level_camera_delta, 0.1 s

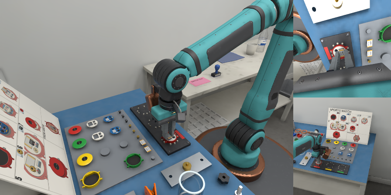R 62 462 496, 0 100 0, -88 0 -48, 15. Camera 1302, -2 53 85, 100 3 0

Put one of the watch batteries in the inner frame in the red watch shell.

R500503501500500500497
